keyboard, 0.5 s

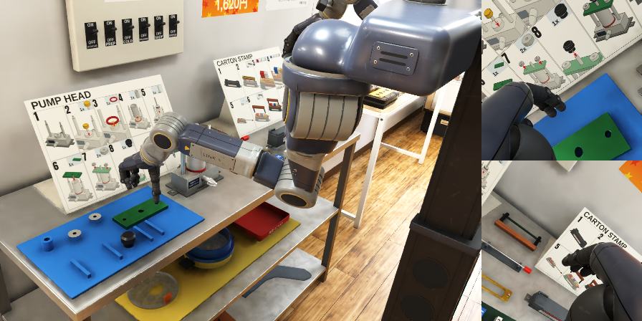R 205 292 1254, 0 100 0, -78 0 63, 96, tips 15 -12 123, 21 106 124, 4 106 125, -13 107 122, -28 104 102. L -208 577 911, -1 100 0, 77 1 -64, 80, tips 15 1 125, 24 -94 126, 6 -94 126, -10 -40 66, -21 -39 60. Base. Camera 643, 3 46 89, 100 -7 0

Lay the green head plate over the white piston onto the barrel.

L> a6 f7 s10
